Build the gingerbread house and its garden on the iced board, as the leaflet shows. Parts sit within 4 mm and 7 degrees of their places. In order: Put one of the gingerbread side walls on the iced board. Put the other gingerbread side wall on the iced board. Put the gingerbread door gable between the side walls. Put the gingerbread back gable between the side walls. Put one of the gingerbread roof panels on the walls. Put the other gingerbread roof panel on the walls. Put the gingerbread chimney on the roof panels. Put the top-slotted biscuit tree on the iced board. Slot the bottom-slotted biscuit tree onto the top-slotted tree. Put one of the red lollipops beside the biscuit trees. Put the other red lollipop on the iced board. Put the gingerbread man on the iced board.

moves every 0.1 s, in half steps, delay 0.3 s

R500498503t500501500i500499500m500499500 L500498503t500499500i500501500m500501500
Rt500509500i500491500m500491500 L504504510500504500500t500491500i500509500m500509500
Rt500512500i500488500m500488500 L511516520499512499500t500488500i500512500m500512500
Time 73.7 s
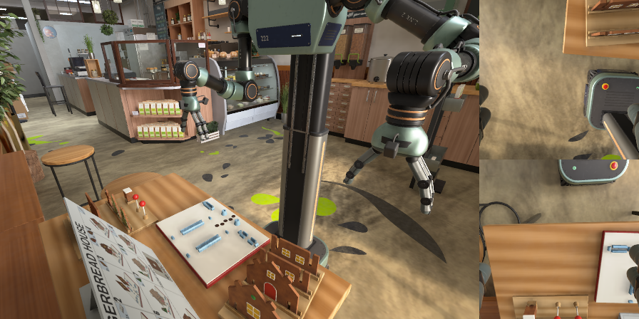C525 R451572476500600500572500431126t500425646i512574647m488574647e504540529 L576569358500600500428500569126t500575645i512426647m488426647e638503406

Rt500511500i500489500m500489500 L521530533497522500500t500489500i500511500m500511500
Rt500508499i500490499m500490499 L527542543497528500500t500492500i500511500m500511500
Rt500507500i500489500m500489500 L532550550497532500500t500493500i500511500m500511500
Rt500506500i500489500m500489500 L532552553497534500500t500494500i500511500m500511500
Rt500506500i500488500m500488500 L533554554497536500500t500494500i500511500m500511500
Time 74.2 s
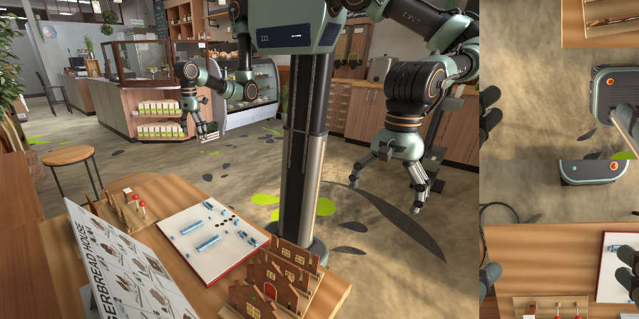C525 R451572476500600500572500431104t500438646i512560647m488560647e504540528 L580575363500600499439501579105t500562646i512440647m488440647e643500409

Rt500507500i500489500m500489500 L532552553497536500500t500494500i500511500m500511500
Rt500508500i500489500m500489500 L532552550497534500500t500493500i500511500m500511500
Rt500508500i500488500m500488500 L532550550497534500500t500492500i500511500m500511500
Rt500509500i500488500m500488500 L525542543497528500500t500491500i500512500m500512500
Rt500509500i500488500m500488500 L519528531497520500500t500491500i500512500m500512500
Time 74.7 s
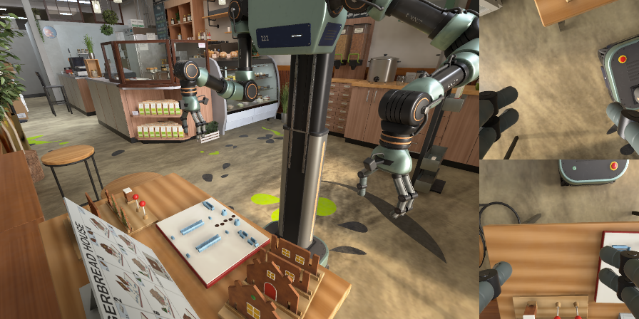C525 R451572476500600500572500431077t500448646i512543647m488543647e504540528 L588590377500600496467504594079t500552646i512457647m488457647e650499417

R500500503t500509500i500488500m500488500 L511518520500512500500t500491500i500512500m500512500
Rt500510500i500487500m500487500 Lt500491500i500513500m500513500
Rt500512500i500488500m500488500 L500498503500500500500t500489500i500513500m500513500
Rt500512500i500494500m500494500 Lt500488500i500506500m500506500
Rt500513500i500495500m500495500 L500498503t500487499i500505499m500505499
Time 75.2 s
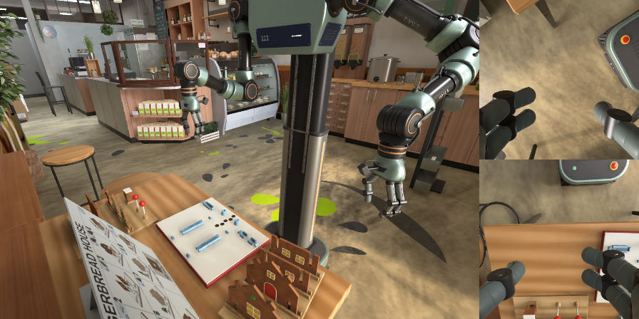C525 R451572476500600500572500431047t500462646i512525647m488525647e504540528 L593598383499600495483505598049t500539646i512474647m488474647e652501424

Rt500513500 Lt500487499
Rt500504499i500495499m500495499 Lt500496499i500505499m500505499
R500498506t500512495i500489496m500489496 Lt500489496i500512497m500512497
R500498506t500504499i500498499m500498499 Lt500497500i500500501m500500501
Rt500502501i500503501m500503501 Lt500490497i500505498m500505498
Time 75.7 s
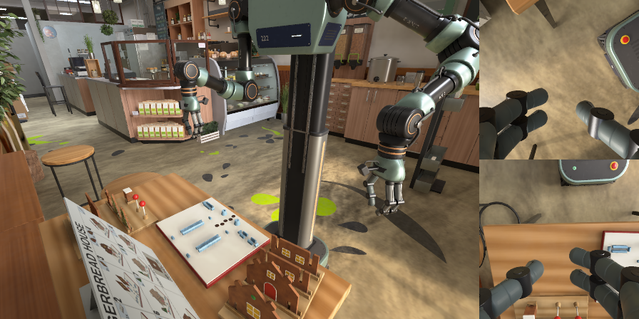C525 R451572476500600500572500431021t500479646i512517647m488517647e504540528 L593597383499600495483505598023t500522645i512482646m488482646e652501424

Lt500501502i500495501m500495501
Lt500501502
Lt500503502 B500500499
B500501492
Li500499501m500499501 B501504478
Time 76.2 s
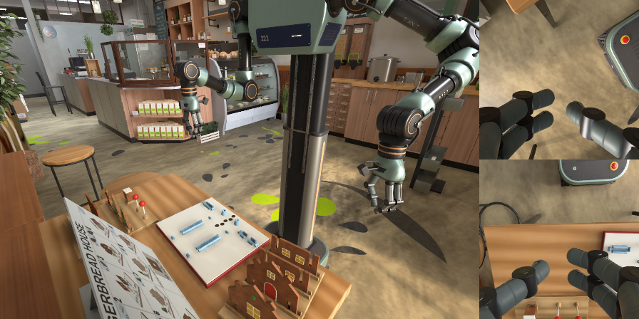C525 R451572476500600500572500431017t500482646i512516647m488516647e504540529 L593597383499600495483505598015t500517645i512485646m488485646e652501424

B502507464
B503509451
B503510442
B503512432
B504513427
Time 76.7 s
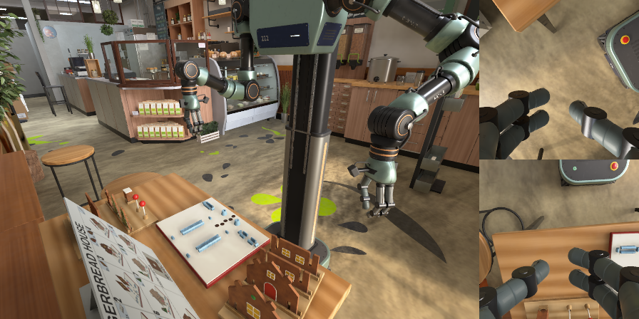C525 R450572483500600500566500425017t500482646i512517647m488517647e506540531 L584597380499600495491505599018t500518645i512483647m488483647e648501417

B504513426
B504512428
B504511433
B503510439
B502509449
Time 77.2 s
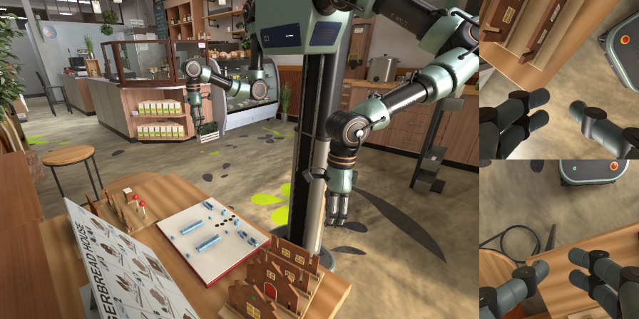C525 R451572508500600500543500410017t500482646i512517647m488517647e519540538 L550598370497600496519505598018t500518645i512483647m488483647e620501387

B502507461
B502504475
B501502489
hold
hold
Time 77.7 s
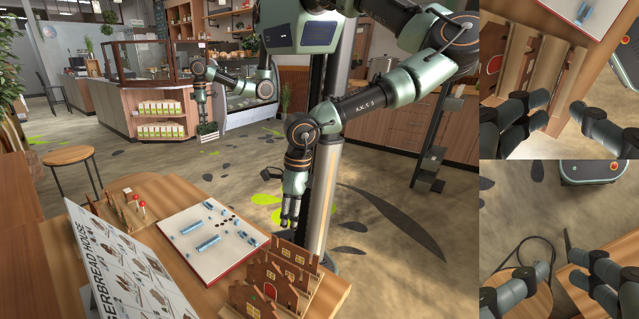C525 R454572522500600500527500404017t500482646i512517647m488517647e527540541 L529598370497600496535505593018t500518645i512483647m488483647e600501375

hold
L504506501500506500500
L506518502498512499500
L507528504498520499500
L509532505496526501500
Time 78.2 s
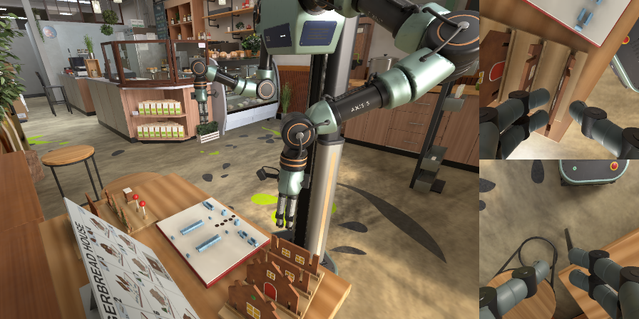C525 R454572522500600500526500404017t500482646i512517647m488517647e527540540 L528598370497600496537505593018t500518645i512483647m488483647e600501375

L510536503496526501500
L510534503498524501500
L506528502498516499500
L502522501498510499500
L500512500
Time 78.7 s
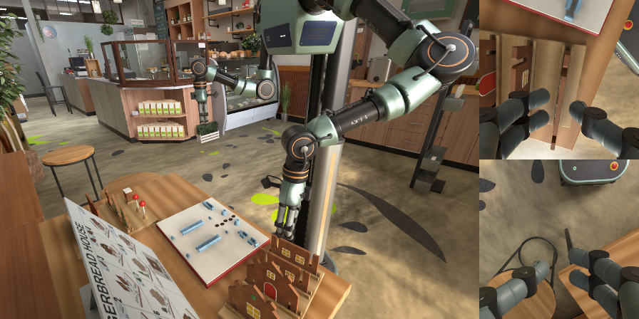C525 R454572522500600500526500404017t500482646i512517647m488517647e527540540 L530607370496600495556507583018t500518645i512483647m488483647e602510384

L502504501
hold
hold
hold
hold
L501496504
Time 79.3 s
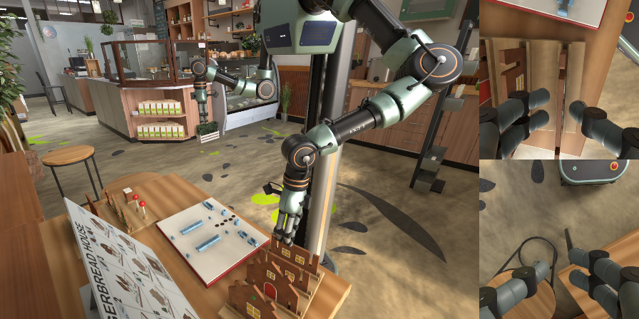C525 R454572522500600500526500404017t500482646i512517647m488517647e527540540 L530611370496600494560507580018t500518645i512483647m488483647e601513387

hold
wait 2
L501510504
L500524506498500501500
L500530506
L499526502
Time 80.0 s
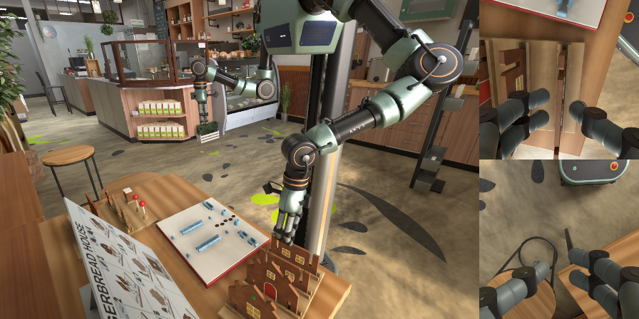C525 R454572522500600500526500404017t500482646i512517647m488517647e527540540 L530611370496600494559507580018t500518645i512483647m488483647e601514387

L500514500
hold
L501498502
hold
Lt500496500i500505500m500505500
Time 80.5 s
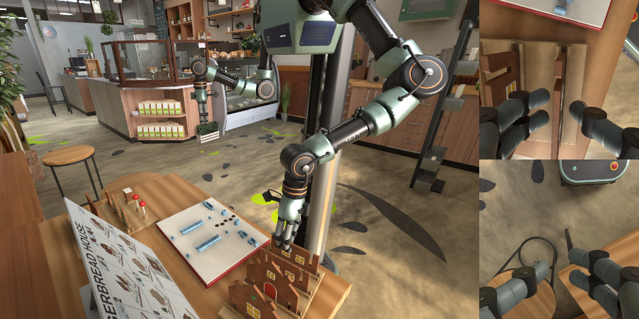C525 R454572522500600500526500404017t500482646i512517647m488517647e527540540 L530617371495600493559508580018t500518645i512483647m488483647e599518392

Lt500495500i500506500m500506500
hold
Lt500495500i500506500m500506500
Lt500495500i500506500m500506500
Lt500495500i500506500m500506500
L502496501t500498499i500503499m500503499
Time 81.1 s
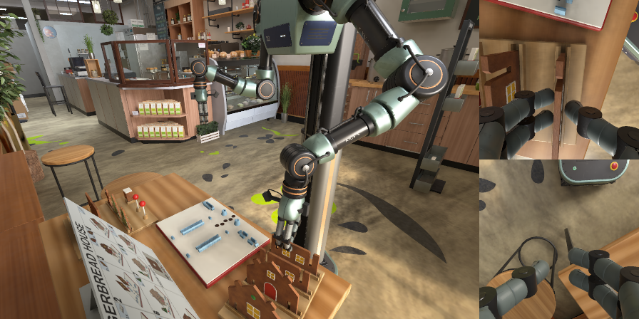C525 R454572522500600500526500404017t500482646i512517647m488517647e527540540 L530617371495600493559508580008t500514645i512488647m488488647e600519392

L501480502t500493496i500506496m500506496
L499466502500496500500t500487493i500510494m500510494
L495464505500488500500t500485493i500511495m500511495
L487472509500480500500
L467478514500472500500
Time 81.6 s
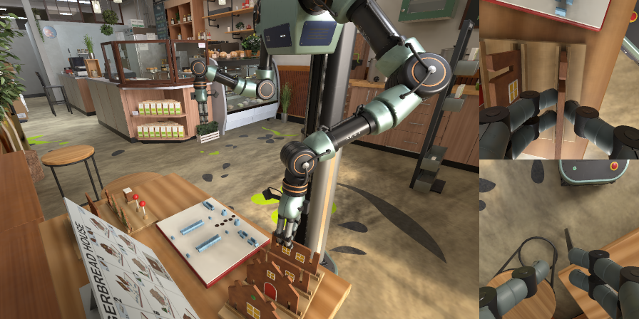C525 R454572522500600500526500404017t500482646i512517647m488517647e527540540 L530613371495600493559508581002t500511645i512492646m488492646e601516390

L449480521500466500500m500511495
L434484528500462500500
L425490531500462500500
L418494534501462498500
L416494535499464498500
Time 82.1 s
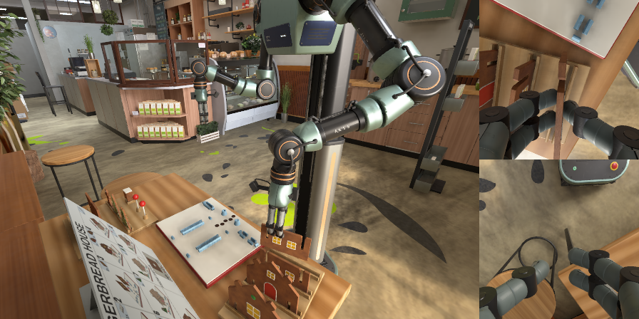C525 R454572522500600500526500404017t500482646i512517647m488517647e527540540 L520608375497600492535508593001t500510645i512492646m488492646e595522393

L413494536498464499500
L413496536499464502500
L411496538500464500500
L411494538500464500500
L408492539499462502500
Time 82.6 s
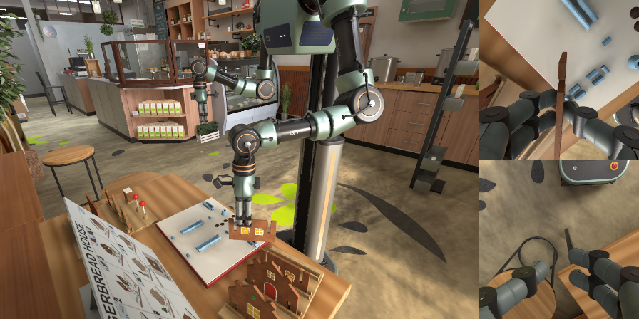C525 R454572522500600500526500404017t500482646i512517647m488517647e527540540 L497607383500600492502508600001t500510645i512492646m488492646e572536409

L415494537500464500500
L415494537500464500500
L418494536499462502500
L425496533499464502500
L429498530499464502500
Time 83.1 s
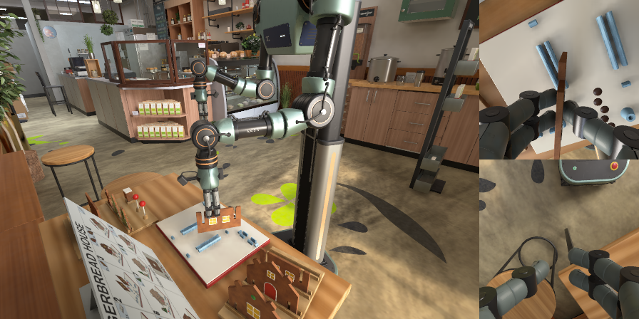C525 R454572523500600500526500404017t500482646i512517647m488517647e527540540 L473606393503600493468508595001t500510645i512492646m488492646e547538420

L446502525500466500500
L460506518499468502500
L476512512499474502500
L493514504499484502500
L502508501
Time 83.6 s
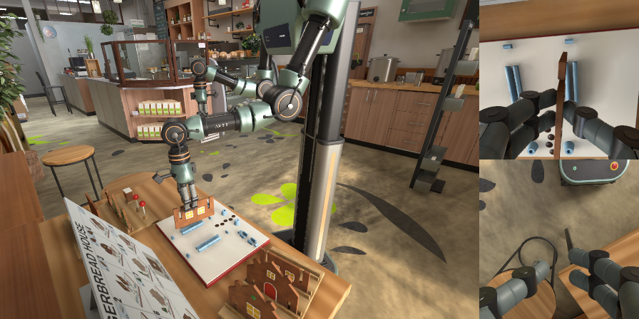C525 R454572523500600500526500404017t500482646i512517647m488517647e527540540 L456607400505600494439508579001t500510645i512492646m488492646e528533424

hold
L502498501500500500500
hold
hold
L501502498502500499500
L500506494505500497500
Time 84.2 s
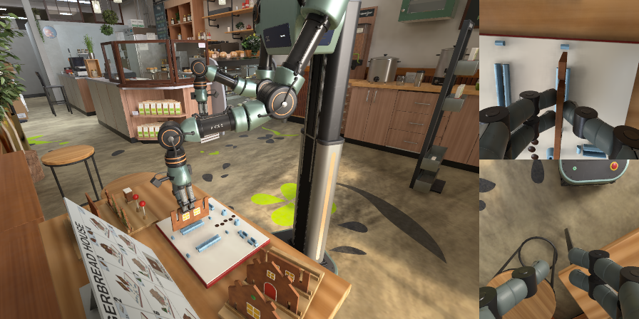C525 R454572523500600500526500404017t500482646i512517647m488517647e527540540 L454609401505600494434507574001t500510645i512492646m488492646e526532424

L502512494
L502518499502500499500
L502520501
L502516501
L501510502
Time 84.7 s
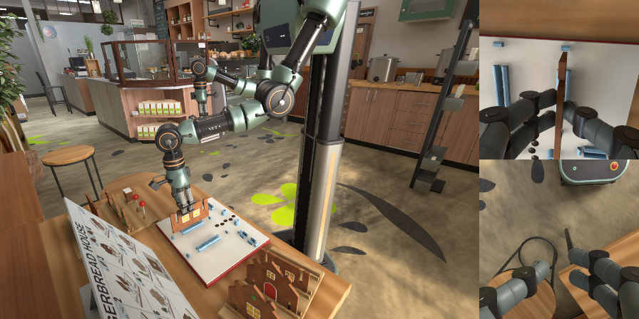C525 R454572522500600500526500404017t500482646i512517647m488517647e527540540 L454612400507600497434507575001t500510645i512492646m488492646e524531422

hold
hold
hold
Lt500493497i500505498m500506498
Lt500501500i500501500m500501500
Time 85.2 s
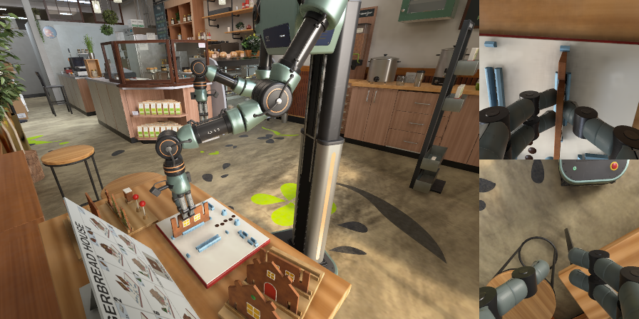C525 R454572523500600500526500404017t500482646i512517647m488517647e527540540 L454615400507600497434507575001t500510645i512492646m488492646e523530422

Lt500502500i500498500m500498500
Lt500503500i500497500m500497500
Lt500503500i500496500m500496500
Lt500506500i500493500m500493500
Lt500504500
hold
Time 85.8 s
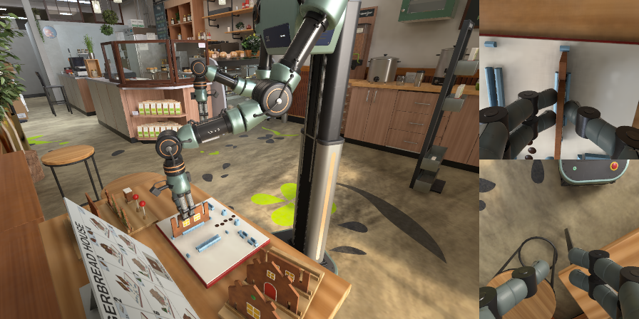C525 R454572523500600500526500404017t500482646i512517647m488517647e527540540 L454615400507600497434507575006t500513645i512490647m488490647e523530422

hold
Li500499500
L502488501t500501500
L500468500
L502458501500504500500
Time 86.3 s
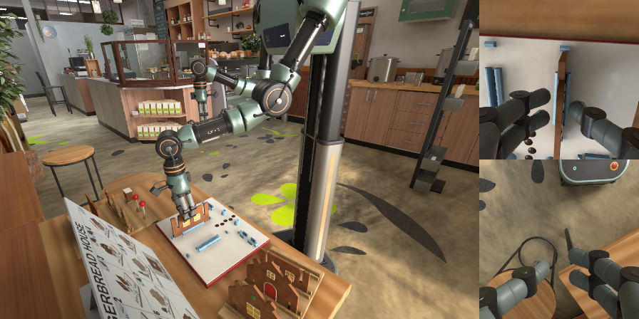C525 R454572523500600500526500404017t500482646i512517647m488517647e527540540 L454615400507600497434507575017t500517645i512484647m488484647e523530422

L506464500500512500500
L519472491500522500500
L537478479500530500500
L554484469500536500500
L569488461499538502500
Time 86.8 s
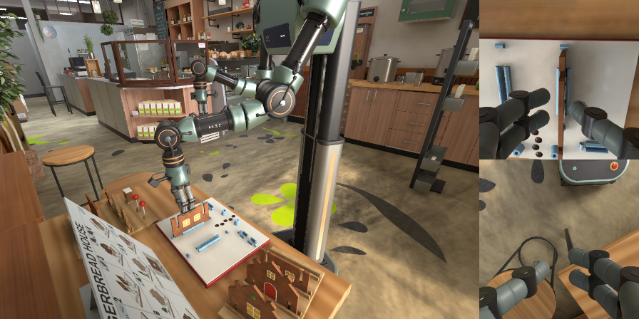C525 R454572523500600500526500404017t500482646i512517647m488517647e527540540 L454608400506600497438506578018t500518645i512483647m488483647e525532422

L579492453499538502500
L584496450500538500500
L587498449500538500500
L589500448498538499500
L589502448498538499500
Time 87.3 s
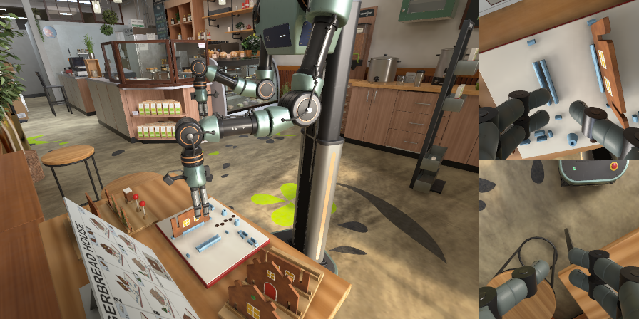C525 R454572523500600500526500404017t500482646i512517647m488517647e527540540 L473604389503600494471507595018t500518645i512483647m488483647e546538416

L587502449500538500500
L589502446499538502500
L589500448499536502500
L587500449500536500500
L587502449500538500500
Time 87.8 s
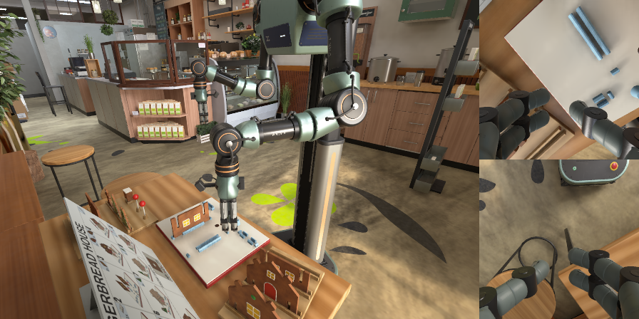C525 R454572522500600500526500404017t500482646i512517647m488517647e527540540 L496605374500600492506508600018t500518645i512483647m488483647e572534401

L579502453502538501500
L574502458502538501500
L564506464499536502500
L549508472499534502500
L534512482500528500500
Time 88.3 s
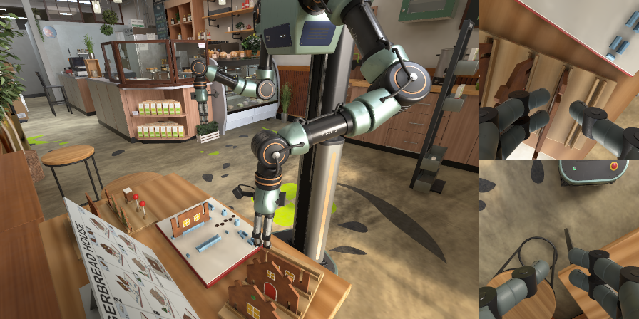C525 R454572522500600500526500404017t500482646i512517647m488517647e527540540 L518606361497600493540507591018t500518645i512483647m488483647e591517384

L517516492500518500500
L504512499500510500500
L499504502
hold
hold
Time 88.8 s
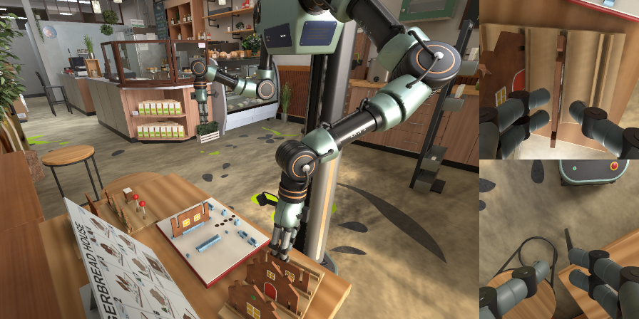C525 R454572522500600500526500404017t500482646i512517647m488517647e527540540 L526610356495600494559507581018t500518645i512483647m488483647e594513381

hold
L502512501498502501500
L501526498497502503500
L501530498
L500526500
L499516502
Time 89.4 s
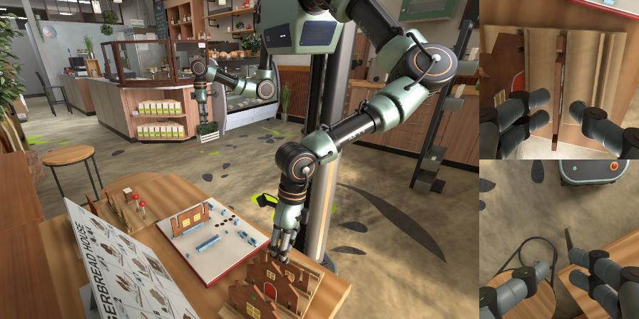C525 R454572522500600500526500404017t500482646i512517647m488517647e527540540 L525612356495600494560508580018t500518645i512483647m488483647e594515383

hold
hold
hold
Lt500496500i500505500m500506500
hold
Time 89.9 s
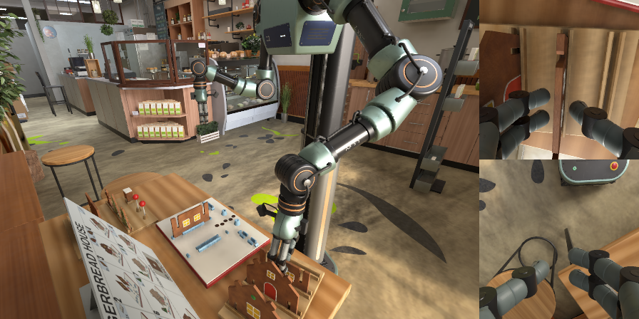C525 R454572522500600500526500404017t500482646i512517647m488517647e527540540 L525617356494600493560509580018t500518645i512483647m488483647e592518386

Lt500496500i500505500
Lt500496501i500505500m500506500
Lt500496501i500505500m500506500
Lt500495500i500505500m500506500
Lt500499500i500506500m500501500
Lt500495498i500503499m500504498
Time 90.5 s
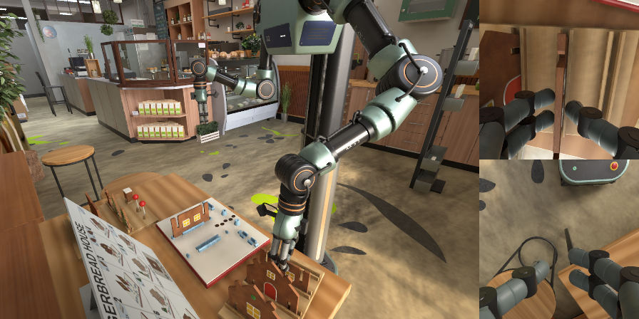C525 R454572522500600500526500404017t500482646i512517647m488517647e527540540 L525617356494600493560509580007t500513646i512489647m488490647e592518386

Lt500490495i500506496m500508496
Lt500484492i500510494m500512494
L502488501t500484492m500512494
L502470501
L499462504500492500500
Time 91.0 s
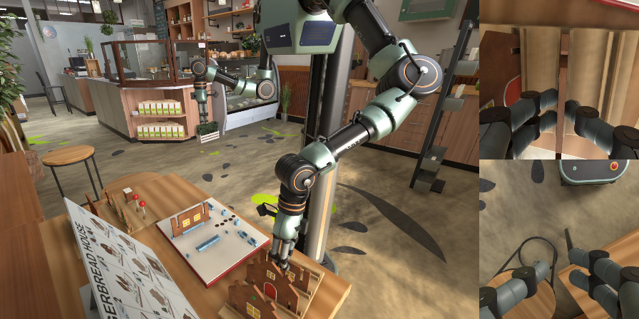C525 R454572522500600500526500404017t500482646i512517647m488517647e527540540 L525617356494600493560509580002t500511646i512492646m488493647e592518386

L496468507500484500500
L486476513500474500500
L473480522500468500500
L461482531500464500500
L455486535500464500500
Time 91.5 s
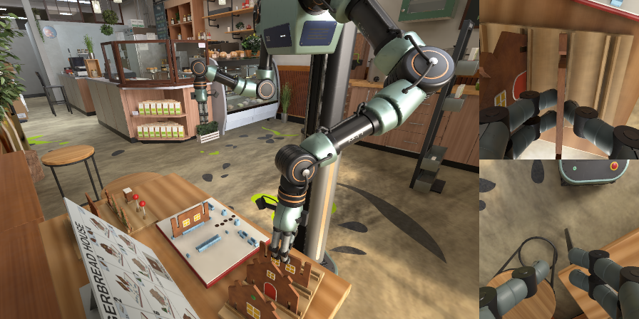C525 R454572522500600500526500404017t500482646i512517647m488517647e527540540 L525611356494600493555509583001t500511645i512493646m488493647e594514382

L448490538500462500500
L446494539498462499500
L444496539498464499500
L441496540500464500500
L440496537500462500500
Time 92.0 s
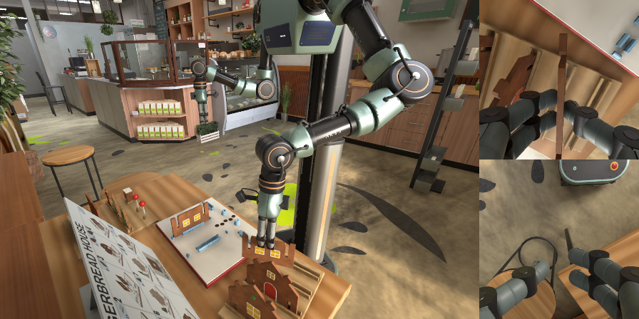C525 R454572522500600500526500404017t500482646i512517647m488517647e527540540 L514608363497600492526509596001t500511645i512493646m488493647e588522388

L440496537500462500500
L442496536500464500500
L441494536499464502500
L441494534500464500500
L443494534500464500500
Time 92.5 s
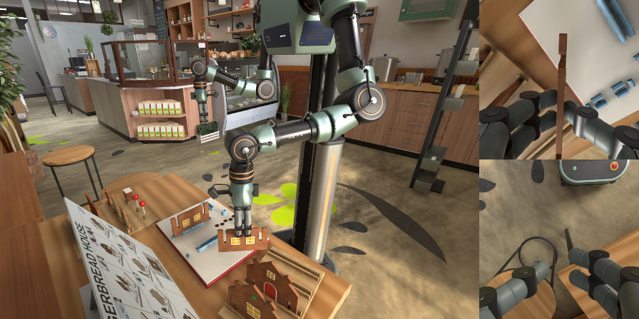C525 R454572522500600500526500404017t500482646i512517647m488517647e527540540 L497607374501600491488509599001t500511645i512493646m488493647e569535403

L445496533500464500500
L448498531502462501500
L456500525501464502500
L465504522499466502500
L479508515500472500500
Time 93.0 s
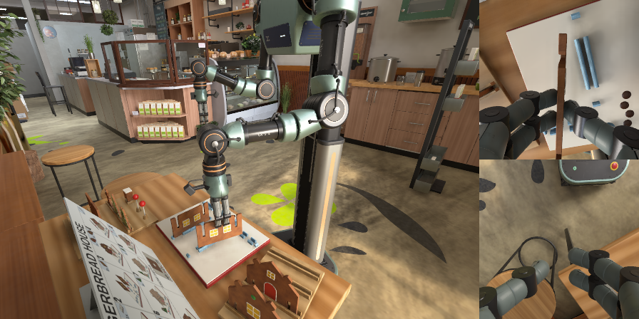C525 R454572522500600500526500404017t500482646i512517647m488517647e527540540 L481607382504600492456508589001t500511645i512493646m488493647e552538412

L490512508500480500500
L498510501500490500500
hold
L502500501499500502500
hold
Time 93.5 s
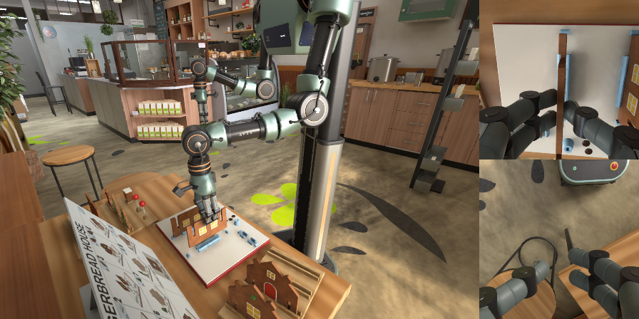C525 R454572522500600500526500404017t500482646i512517647m488517647e527540540 L474609386505600494434508575001t500511645i512493646m488493647e545537415

L504498501500500500500
hold
hold
L501500498501502502500
L501504496503502503500
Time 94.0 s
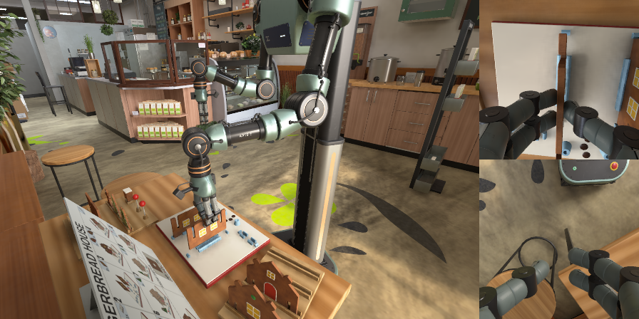C525 R454572522500600500526500404017t500482646i512517647m488517647e527540540 L474610386505600494434508575001t500511645i512493646m488493647e546537415

L503512497
L502516499
L502520501500502500500
L499518502
hold
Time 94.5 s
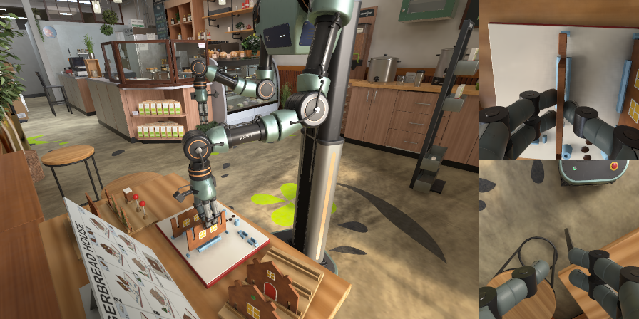C525 R454572522500600500526500404017t500482646i512517647m488517647e527540540 L474612385504600496435506575001t500511645i512493646m488493647e545537414

L502502501
L502498501
hold
Lt500489495i500508497m500509496
Lt500496499i500503499m500503499
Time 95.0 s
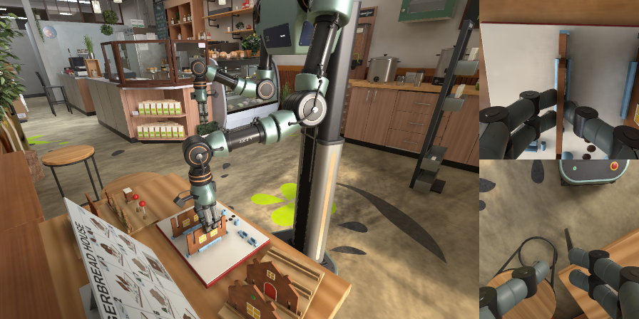C525 R454572522500600500526500404017t500482646i512517647m488517647e527540540 L474615385504600495435506576001t500511645i512493646m488493647e545537414

Lt500501500i500499500m500499500
Lt500502500i500498500m500498500
Lt500503500i500497500m500497500
Lt500504500i500496500m500496500
Lt500506500i500493500m500492500
Lt500504500
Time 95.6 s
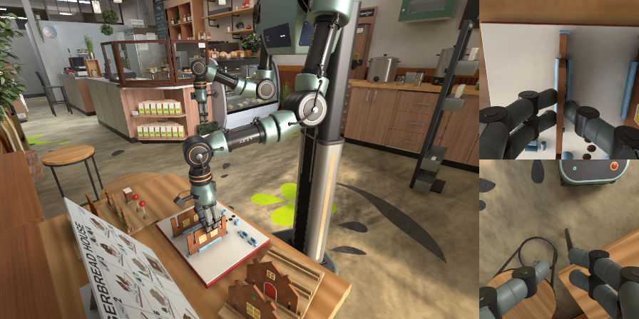C525 R454572522500600500526500404017t500482646i512517647m488517647e527540540 L474615385504600495435506576005t500513646i512491647m488491647e545537414

hold
hold
L502494501
L501478502
L501462502
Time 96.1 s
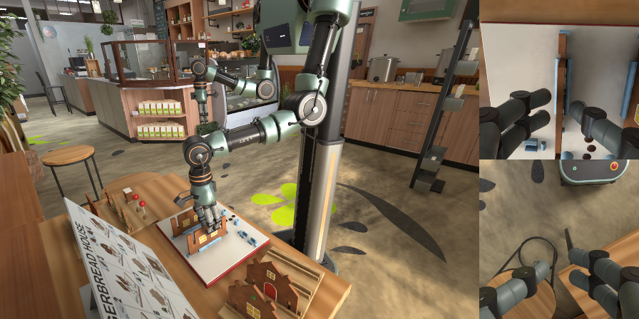C525 R454572522500600500526500404017t500482646i512517647m488517647e527540540 L474615385504600495435506576018t500518646i512484647m488483647e545537414

L504460501500508500500
L507468496500516500500
L514474487500526500500
L525476478500534500500
L536478468500536500500
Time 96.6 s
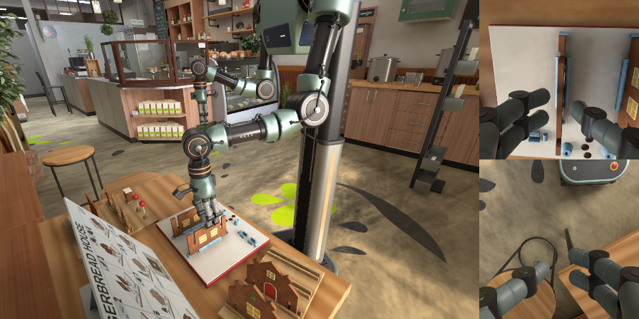C525 R454572522500600500526500404017t500482646i512517647m488517647e527540540 L474608385503600495438506579018t500518646i512483647m488483647e547537413

L542480460500536500500
L548482455500538500500
L550484455500538500500
L550486454500536500500
L551486450498536499500
